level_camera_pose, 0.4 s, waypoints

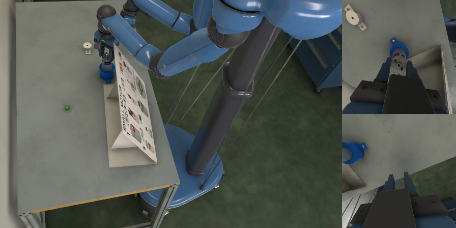R -26 1073 1202, 0 100 0, 0 0 100, 28. L -112 1069 1036, 1 100 -1, 88 -1 -47, 43. Base. Camera 1198, 13 81 57, 99 -16 0
R493768550500600500500500600028 L472767509501600499588499453043 B500500500

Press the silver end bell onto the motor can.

R494768550499600500500500600028 L472767509500600501588500453033
